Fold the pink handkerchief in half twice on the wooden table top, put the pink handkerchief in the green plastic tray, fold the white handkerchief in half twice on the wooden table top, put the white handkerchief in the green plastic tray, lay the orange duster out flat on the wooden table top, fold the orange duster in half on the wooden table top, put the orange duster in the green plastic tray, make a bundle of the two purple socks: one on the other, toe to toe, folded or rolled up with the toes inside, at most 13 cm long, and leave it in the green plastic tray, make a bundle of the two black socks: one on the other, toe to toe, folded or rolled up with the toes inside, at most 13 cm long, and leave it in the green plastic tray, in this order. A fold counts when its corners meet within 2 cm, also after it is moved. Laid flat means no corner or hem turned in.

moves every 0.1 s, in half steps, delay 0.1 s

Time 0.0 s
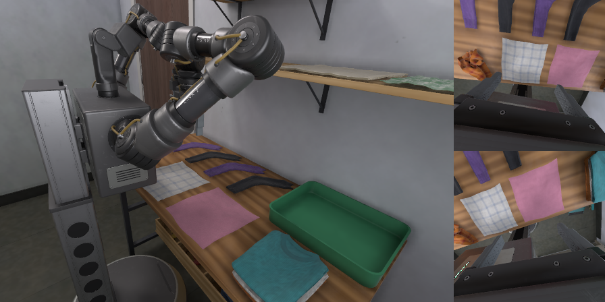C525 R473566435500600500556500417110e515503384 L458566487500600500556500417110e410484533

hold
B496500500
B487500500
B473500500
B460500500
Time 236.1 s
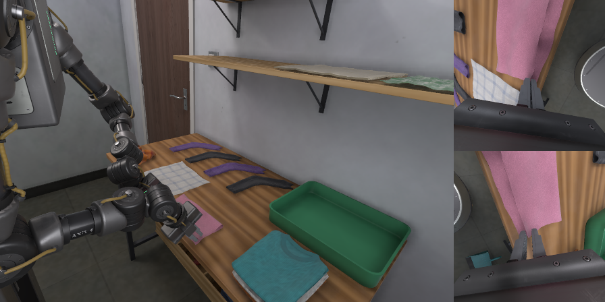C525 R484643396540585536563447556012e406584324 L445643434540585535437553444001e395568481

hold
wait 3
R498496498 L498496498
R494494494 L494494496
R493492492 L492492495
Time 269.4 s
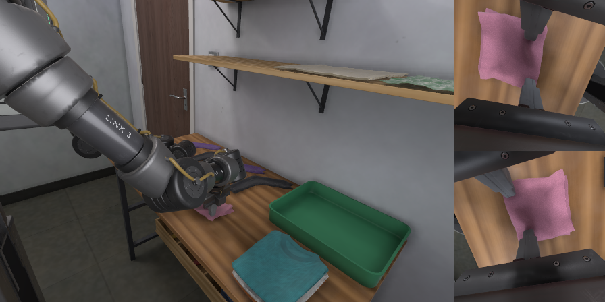C525 R494642424496598519574490566000e478566350 L476644437518598493425509434000e390582439

R500492500 L500492498
R500484500 L498484498
R500476500 L498476500
R498472496500500500510 L498474502500500498510
R499470492502500496507 L502470504502498496507
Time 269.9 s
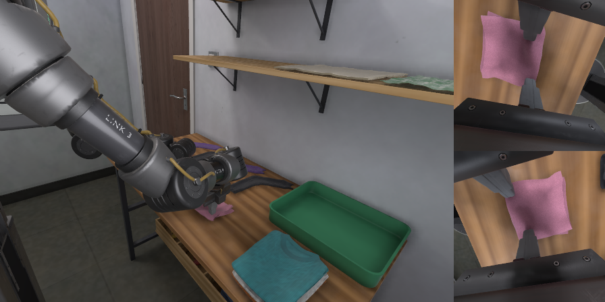C525 R493640424496598519574491566000e478566350 L476641437518598493425509434000e390582437

R499470484504500494506 L504470506506500494509
R501472478506500492500 L507470512506500494500
R502476474506500494504 L509476515506500494500
R504482476504500496500 L509482515504500494500
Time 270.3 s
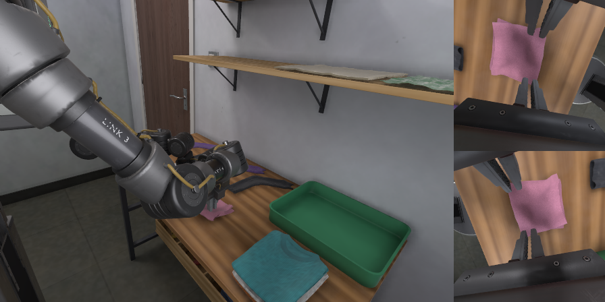C525 R493634421499598522574486566008e478567345 L477635438522598496426514434008e388582438

R503488480502500496500 L507488512
R503494490 L503494508502500498500
R498498496 L502496502500500498505
L500500500500500500500
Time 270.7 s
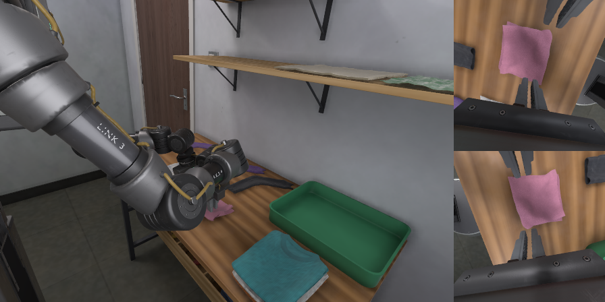C525 R494631417502597524574482565010e478569340 L478633440524597498426517435008e388582439

hold
L500500500500500500497
hold
hold
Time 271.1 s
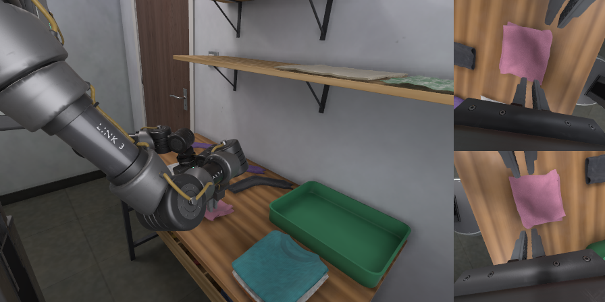C525 R494631417502597524574482565010e478569340 L478632440525597498426518435011e388582439

R502498504500506500503 L492498503502500500500
R503498508498512502505 L483496509
R503496510498516502500 L479494513502500498500
R503496512496516502508 L479494513502500498500
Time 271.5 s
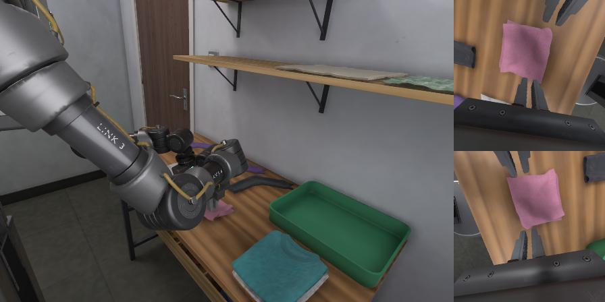C525 R494631417502597524576483563011e478569341 L477632441525597499426518435010e387583439

R503496512496518502500e490500523 L477494513
R505496512496520502504 L475494512502500500500
R505498512494522502500 L475494514504498498500
R507498514494526500505 L473492516
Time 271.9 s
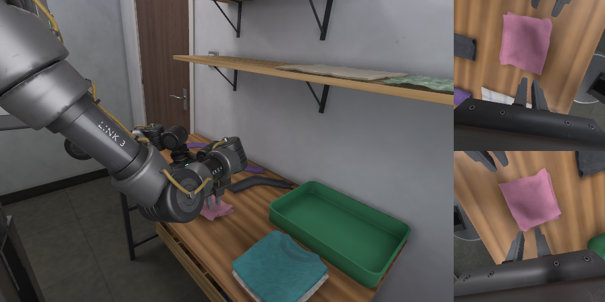C525 R495630420504598520585486551023e476568347 L472631444526597501426520435010e381584439

R505498518494528502500 L469492518504500498500
R505498518494530502506 L469490518504500498500
R507498520494532502500 L467492518504500498500
R507498520492534501504 L469490518504500498500
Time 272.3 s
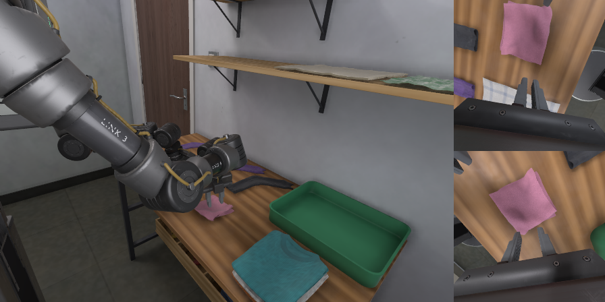C525 R496630423506599515592489537034e475567352 L466629447527596503427523435010e376585440

R505498522494534504500 L471490516504500500500
R505500522496536504505 L473490516506498500500
R506502524496538504500 L475492514
R506502528496540504504 L477490513504500498500
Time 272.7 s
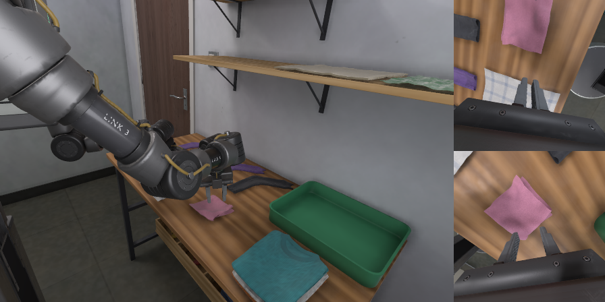C525 R497630427507599510599492514043e474565359 L460627451527596506428525436010e370586440

R506504530498540506500 L481490511504500498500
R506506528498538506504 L481492511506498500500
R506506526498536504500 L483492509506498500500
R504508524496534504504 L483492509
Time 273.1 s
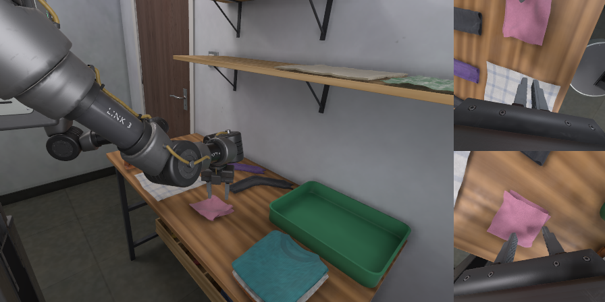C525 R499630433505600505599496486051e473561366 L456625453528596510428528436010e366586441

R503508522498534504500 L483492509504500500500
R503508518498532504500 L483492509
R501510512498528502500 L483492511504500500500
R501510512498526502505 L483492509
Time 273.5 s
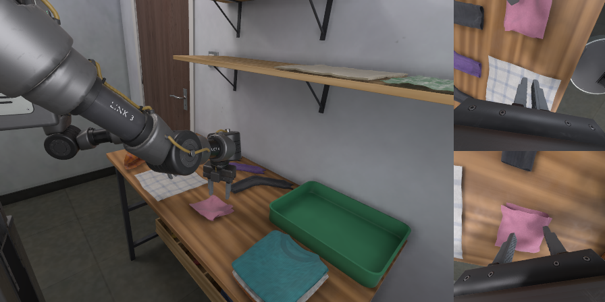C525 R499632438503600502593498463055e473557372 L453624455528595513428529437010e363586443

R501510508498524502500 L483492511504498500500
R502510506500522502500 L483492509
R500512502500516502500 L481492511
R500514500500512502500 L481492509502500500500
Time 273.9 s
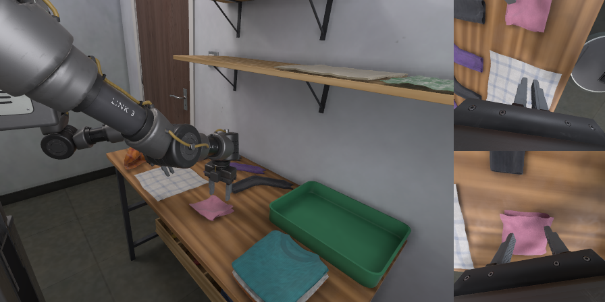C525 R500634440501600500585499448060e472555375 L449622457528595515429531437010e360586443

R500518500 L479492511
R500524500 L479492513
R500518500 L485496509
L494498504
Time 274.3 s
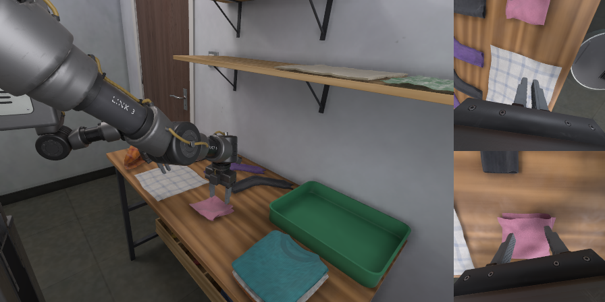C525 R500639440500600500582500443060e472554377 L445620459528595516429531437010e356586440

hold
hold
L500500500
R500502500
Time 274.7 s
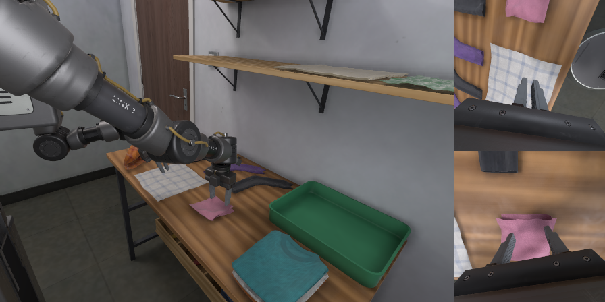C525 R500639440500600500582500443060e472554377 L444620460528595516429531437010e356586440

R500508500
R500512500
R500516500
R500518500
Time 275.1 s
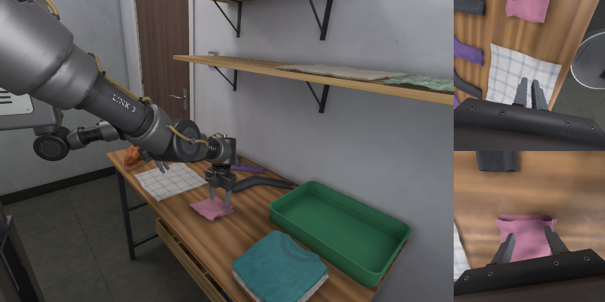C525 R500641440500600500582500443060e472554378 L444620460528595516429531437010e356586440

R498520500
R500518500
R500514500
R500508500
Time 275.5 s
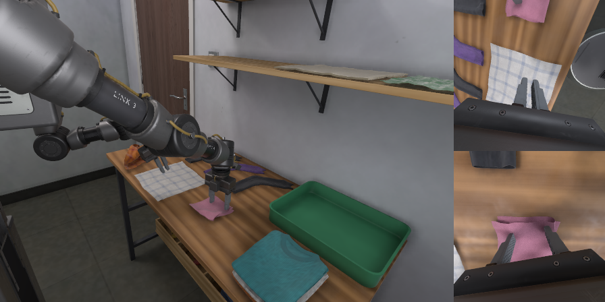C525 R500645440500600500582500443060e471552380 L444620460528595516429531437010e356586440

hold
R500502500
hold
hold
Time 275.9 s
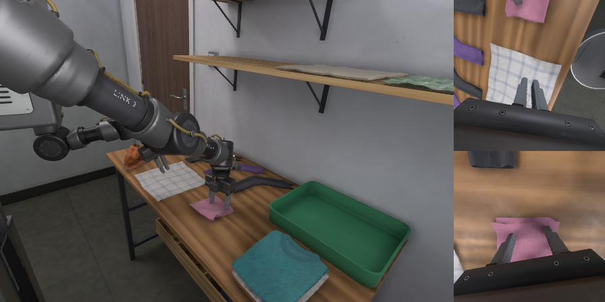C525 R500645440500600500582500443060e471551381 L444620460528595516429531437010e356586440

R498502498500494500500
R498500498500488500500
R498500498500484500500
R498500498500484500500
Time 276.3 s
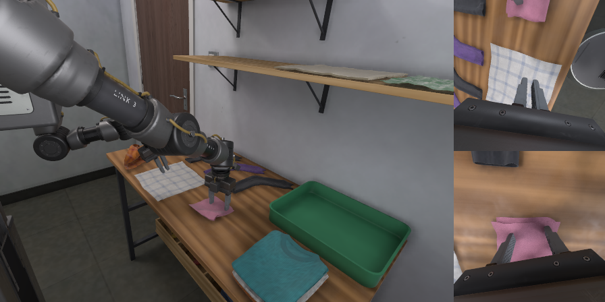C525 R500645439501600500585500448060e471551381 L444620460528595516429531437010e356586440

R498500498500482500500
R498502496500482500500
R496500496500480500500
R496500496500480500500
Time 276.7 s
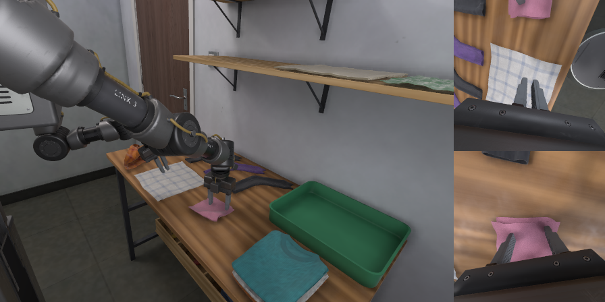C525 R499645439501600501591500459060e471551381 L444620460528595516429531437010e356586440

R496500494498478500500
R496500494498476500500
R495500492500474502500
R495502492500474502500
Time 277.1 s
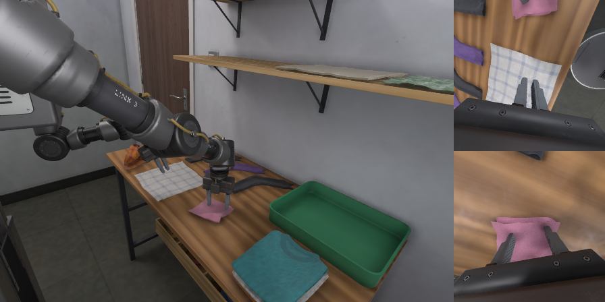C525 R498645438501600500596499474060e472551380 L444620460528595516429531437010e356586440

R493502490500472500500
R491500489500470500500
R491500487500468500500
R491500487500466500500
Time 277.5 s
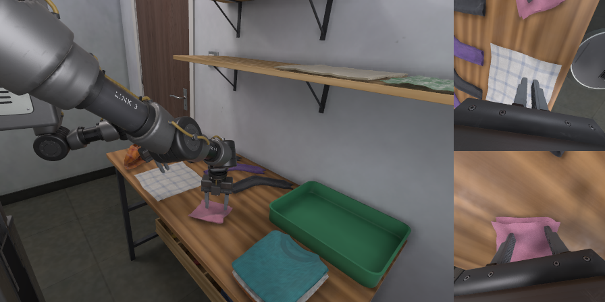C525 R497645436500600500600500496060e473554377 L444620460528595516429531437010e356586440

R489502487500464500500
R487502485500464500500
R487500483500462500500
R487500481500462502500
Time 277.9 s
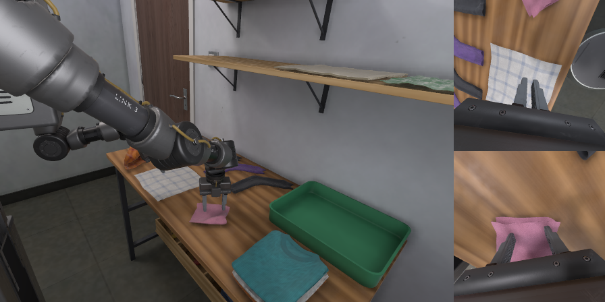C525 R495645433501600500598499518060e474555374 L444620460528595516429531437010e356586440

R487500481500460502500
R487500481500460500500
R483500481500460500500
R483502479498460500500
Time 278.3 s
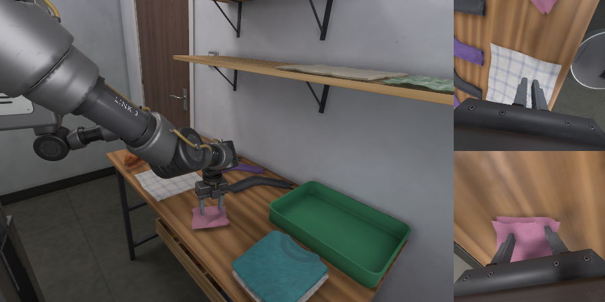C525 R492645430500600501589499545060e475558370 L444620460528595516429531437010e356586440

R483502479498460500500
R483500479500460500500
R483500477500460500500
R481500477500460500500
